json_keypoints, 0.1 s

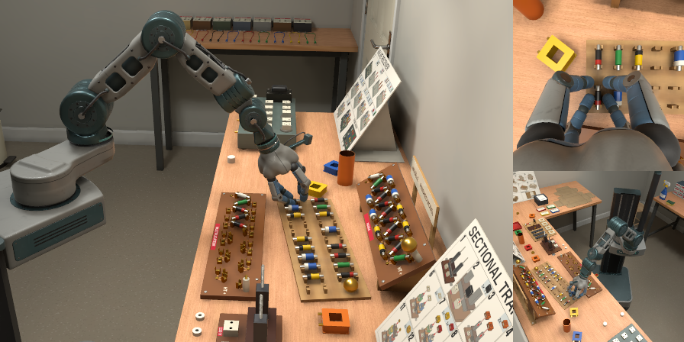R 576 -352 37, 32 -32 -89, -95 -6 -32, 29, tips 0 -24 157, 23 0 158, 0 24 158, -24 0 157. Base. Camera -587 -1161 794, 70 57 -44, 64 -77 1
{"arm": {"points": [537.0, -313.8, 143.9, 598.6, -350.4, 44.5, 552.5, -353.3, 29.0], "thumb": [0.0, -23.8, 157.5], "index": [23.3, 0.0, 157.6], "middle": [0.0, 23.8, 157.5], "ring": [-24.0, 0.0, 157.4]}, "base": [0.0, 0.0, 0.000]}

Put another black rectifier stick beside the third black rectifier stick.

{"arm": {"points": [537.0, -313.8, 136.8, 598.8, -350.4, 37.5, 552.4, -353.3, 21.8], "thumb": [0.0, -23.0, 157.0], "index": [23.3, 0.0, 156.9], "middle": [0.0, 24.4, 157.8], "ring": [-24.4, 0.0, 157.4]}}
